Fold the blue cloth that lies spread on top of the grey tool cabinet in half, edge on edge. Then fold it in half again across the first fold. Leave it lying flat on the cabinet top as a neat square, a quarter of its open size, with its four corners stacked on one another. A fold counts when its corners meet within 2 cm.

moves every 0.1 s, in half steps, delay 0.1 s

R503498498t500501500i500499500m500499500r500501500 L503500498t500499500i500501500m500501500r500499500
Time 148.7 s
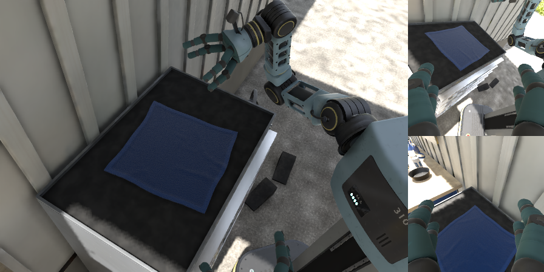C551 R507617401417542464461502592112t519434631i519566631m481566631r481434631e580663438 L528627288489544589588463529112t519566631i519434631m481434631r481566631e588653222

R496510500t500512500i500488500m500488500r500512500 L508506512498498501500t500488500i500512500m500512500r500488500
R484526501499500503500 L513514532491494501500t500488500i500512500m500512500r500488500
R469548503498506504500t500511499i500489499m500489499r500511499 L521528558487492501500t500489500i500511500m500511500r500489500
R457568504497514502500t500511499i500490499m500490499r500510499 L528538580481488503500t500489500i500511500m500511500r500489500
R451582505494524499500t500512500i500489500m500489500r500511500 L533546598478486502500t500489500i500511500m500511500r500489500
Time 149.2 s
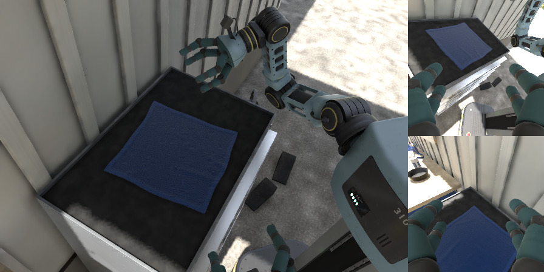C551 R502624401415541466464502593086t519450631i519551631m481551631r481449631e582668436 L530631296485550585587465535086t519551631i519448631m481448631r481552631e589654222

R446592504495532496500t500513500i500488500m500488500r500512500 L535548606476484504500t500489500i500511500m500511500r500489500
R446592504497536492500t500513500i500488500m500488500r500512500 L539550611475484502500t500489500i500511500m500511500r500489500
R444592503501538487500t500512500i500488500m500488500r500512500 L539550611476484504500t500489500i500511500m500511500r500489500
R447584503502534482500t500512500i500488500m500488500r500512500 L537550612475484502500t500489500i500511500m500511500r500489500
R452576503503530475500t500505500i500488500m500488500r500512500e481460522 L537550612476484504500t500489500i500512500m500512500r500488500
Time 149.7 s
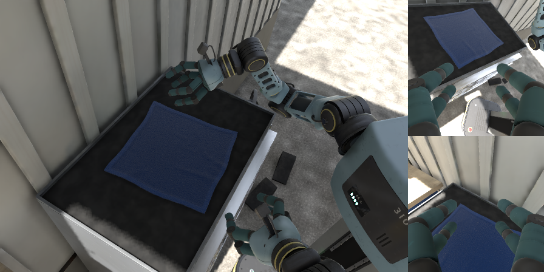C551 R491642403412546484485505599052t519468631i519536631m481536631r481464631e586673433 L536641317476563574583474549055t519534631i519463632m481463632r481537632e585653226

R456564502502526470500t500505500i500495500m500495500r500505500 L537552612473484503500t500495500i500511500m500511500r500489500
R462554503503524467500i500495500m500495500r500505500 L539552611474484505500t500496499i500506499m500506499r500494499
R466544503503522465500t500504499i500495499m500495499r500505499 L539554611473484503500t500496499i500504499m500504499r500496499e448472596
R468538502503520465500t500510497i500485496m500485496r500515496 L539554611473484503500t500492498i500509497m500509497r500491497e452472610
R468532502500520464500t500503500i500495499m500495499r500505499 L535554606473484503500t500498500i500505499m500505499r500495499
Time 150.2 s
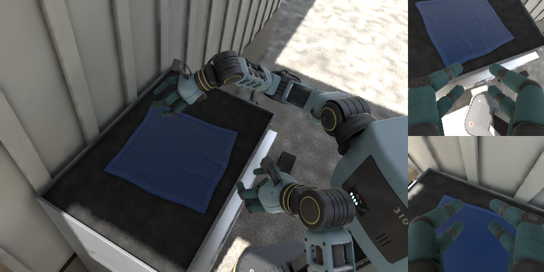C551 R481656403425566501505504600029t519478630i519523630m481523630r481477630e577659439 L543654343467576556576487564031t519523630i519476630m481476630r481524630e572646245

R468530506500520464500t500497501i500502501m500502501r500498501 L533552598476484504500t500502501i500499501m500499501r500501501
R466524510499522465500 L529548586479484504500
R463518510499522465500 L525544572482486505500
R469508503500518474500 L520532549486490504500
R482502498 L512518526r500501500
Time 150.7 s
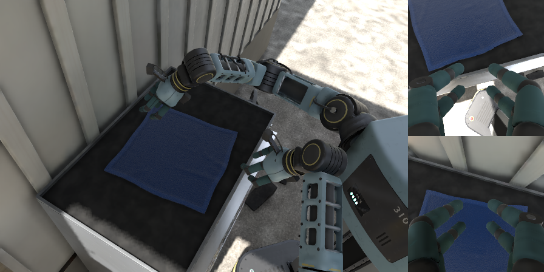C551 R474662405444582510520501598033t519475631i519524631m481524631r481476631e566651436 L548663359460583540569498572033t519525631i519476631m481476631r481524631e567642263

R495498496501504494500
L504500500500500500500
L504498500
hold
hold
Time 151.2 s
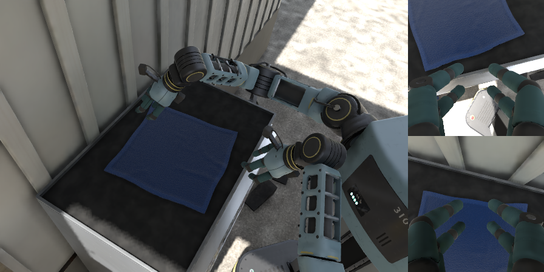C551 R472662405448584512523500597034t519475631i519524631m481524631r481476631e560652431 L549665362459583538568500573033t519525631i519475631m481475631r481525631e567641268

hold
R505496497 L503498498
L505498497
hold
hold
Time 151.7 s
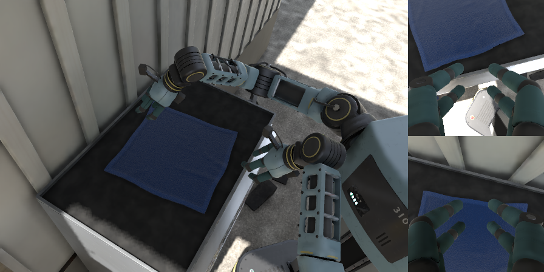C551 R473662405448584512523500597034t519475631i519524631m481524631r481476631e560652431 L549665362459583538569500573033t519525631i519475631m481475631r481525631e567641267

hold
R493516500 L487510513505500504500
R481534500 L471524528508500509500
R467558500 L452540548513500513500
R458570501500498500500 L440552558516500518500
R459580503 L433560562520498520500
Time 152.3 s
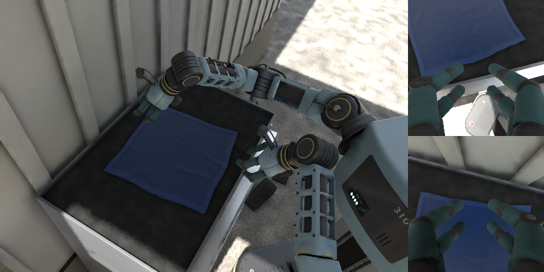C551 R470667405448585512523500597034t519475631i519524631m481524631r481476631e560653430 L545668366457580541569500573033t519525631i519475631m481475631r481525631e567642269

R465582501 L435566561522498524500e512548526
R474576500 L446568552524498525500
R483568499499498503500 L458568542522500524500
R492556498e507512500 L472562527521500522500
R499548498 L484556515519500519500
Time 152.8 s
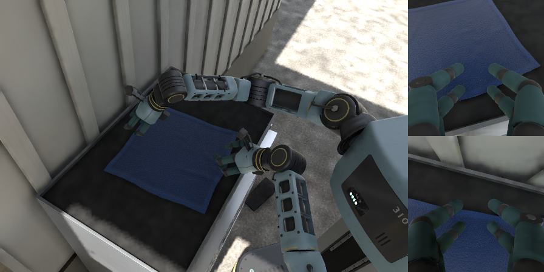C551 R462684406448585512522500598034t519475631i519524631m481524631r481476631e559659427 L531681378445566551568500574033t519525631i519475631m481475631r481525631e569651274

R502534499 L494546506515500516500
R502524499 L500534500512500511500
hold
R502504499
Rr500499500 L502502499
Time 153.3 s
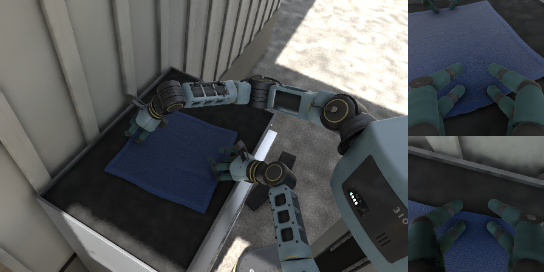C551 R461691405447584511521500598034t519475631i519524631m481525631r481476631e560660427 L528690380438554557568500574033t519525631i519475631m481475631r481525631e572659273

Rm500501500
hold
Rr500499500
L502502499
L502504499
Rt500504500i500495500m500496500r500504500 L502506499t500497499i500505499m500505499r500496499
Lt500487496i500519494m500519494r500481494
Rt500504500 Lt500496499i500506499m500506499r500495499
R502504499i500496499m500496500r500504500 Lt500488496i500518493m500520493r500481493
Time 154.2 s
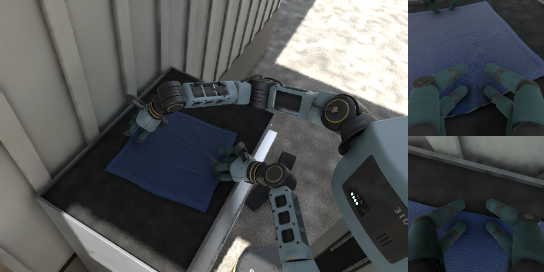C551 R461691405447584511521500598026t519478631i519521631m481522631r481478631e560660427 L529691380438554557568500574016t519517629i519485629m481482629r481516629e572659273

Rt500509497i500486495m500486496r500514496 Lt500504502i500496502m500497502r500504502
Rt500503499i500495498m500496499r500504499 Lt500504502i500493503r500506503
Rt500509497i500486495m500487495r500513495 Lt500501503i500495504m500494503r500503504
Rt500501502i500502503m500500502r500500502
Ri500503503 Lt500496500m500497501
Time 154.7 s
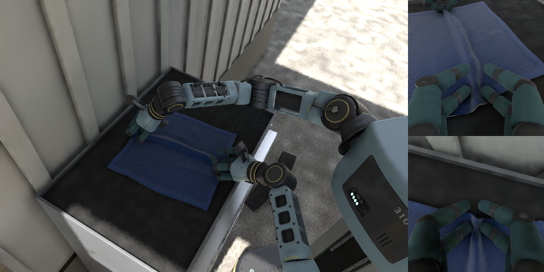C551 R461692405448584511521500598005t519487629i519508628m481511628r481489628e560660427 L529691381438554557568499573015t519516631i519485631m481484630r481514631e572659273

Rt500499501i500501501m500500501r500500501 Lt500495498i500508497m500508498r500493498
Rt500512495i500482492m500484493r500517493 Lt500499500i500501500m500502501r500499500
Rt500503499i500496499m500498500r500502500 Lt500496499i500506498m500505499r500494498
Rt500508497i500489495m500489495r500511495 Lt500497501i500502501m500502501r500497501
Rt500499503i500503504m500506503r500494503 Lt500496501m500503501
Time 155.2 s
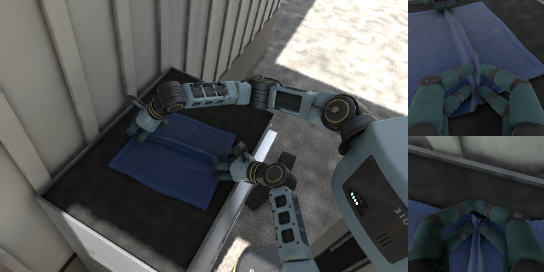C551 R461692405448584511521500598000t519491629i519504628m481510629r481491629e560660427 L529691380438554557568499574004t519511630i519490630m481487630r481510630e572659273

Rt500500502 Lt500497501i500502501m500503501r500497501
Rt500501502i500501503 Lt500495500i500503501m500505500r500496500
Rt500504500i500497501 Lt500494500i500504501m500506500r500495500
Rt500505500i500495500 Lt500494499i500505500m500506499r500494499
Rt500505500i500494500r500497501 Lt500494499i500506499m500501499r500493499
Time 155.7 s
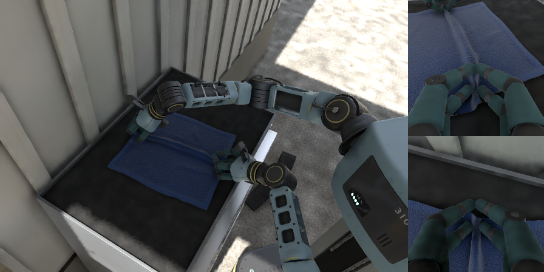C551 R462691405447584511521500598000t519493631i519506632m481512630r481488630e560660427 L529690380438554557568500574000t519505632i519492632m481488632r481509632e572659273

Rt500506500 Lt500495499i500508499r500498499
Rt500506499i500495498m500500501r500500501 Lt500488493i500519490m500520491r500481490
Rt500515492i500477487m500483493r500518493 Lt500477485i500534476m500536479r500467478
Rt500525483i500462472m500468480r500533480 Lt500470477i500543461m500545465r500458464
Rt500531477i500455460m500461470r500539470 Li500542462
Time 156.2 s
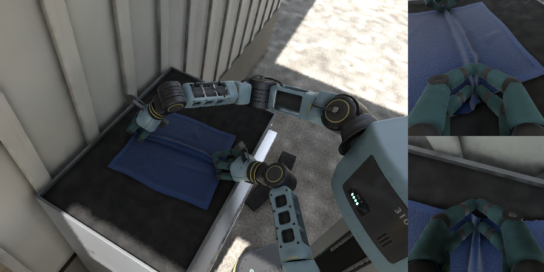C551 R461691405448584511521500598000t519496631i519506633m481509629r481492629e560660427 L529690380438554557568499574000t519503630i519494632m481489631r481507631e572659273

Rm500462471 Lt500471479
Rt500529479
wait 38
R499482498501496502500 L500486500
R497460495501494502500 L498462501501498497500
R491428487498488504500 L494430502506496494500
R488406477496484505500 L494406502512494490500
R482390469493476507500m500463471 L491392504519492485500
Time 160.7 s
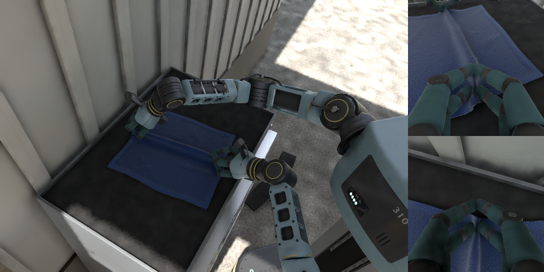C551 R460687405447584509518501598000t519497631i519506633m481509629r481492629e559659427 L528686381439555557567498574000t519503630i519494632m481489631r481507631e571657273

R475386461489470509500 L485390507524490482500
R467392457487464509500 L479394509527488480500
R464400452485460510500 L475404509532486479500e491464508
R463412447483458511500 L472416509536486482500e492468503
R467422445482458512500 L472428509537488483500e494474502
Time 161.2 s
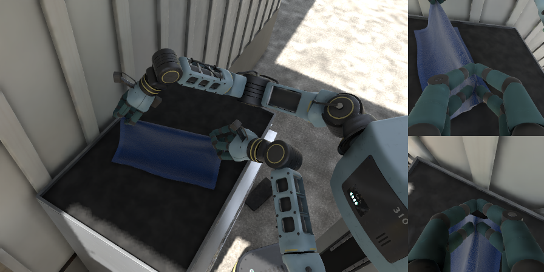C551 R454664397442581491496509600000t519497631i519506633m481508629r481492629e552654422 L524664382441552562560477577000t519503630i519494632m481489631r481507631e569650274

R470436446482458512500 L473442510537488488500e497482502
R471450447482458512500 L472454511537490490500e499496503
R473466451483460511500 L472468511536490493500
R476478456484464508500 L475480509533492495500
R487486468489476505500 L484490505522494498500
